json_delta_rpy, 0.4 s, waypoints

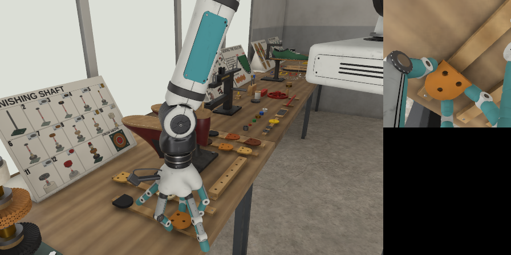R 302 454 26, 0 0 -100, 10 -99 0, 50, tips 0 -33 146, 108 -35 134, 19 27 147, -20 27 146, -108 -35 133. Camera -109 771 464, 70 -61 -37, -66 -75 -1

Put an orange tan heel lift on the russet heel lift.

{"arm": {"position": {"x": -0.2, "y": 0.4, "z": 86.7}, "rotation": {"roll": 0.0, "pitch": 0.0, "yaw": 0.5}, "grip": 0.22, "thumb": {"thumb_x": 0.0, "thumb_y": 9.0, "thumb_z": -3.0}, "index": {"index_x": -7.9, "index_y": 2.6, "index_z": 5.6}, "middle": {"middle_x": -4.8, "middle_y": -7.8, "middle_z": -3.5}, "ring": {"ring_x": 3.1, "ring_y": -5.0, "ring_z": -2.1}, "little": {"little_x": 8.9, "little_y": 3.0, "little_z": 6.5}}}
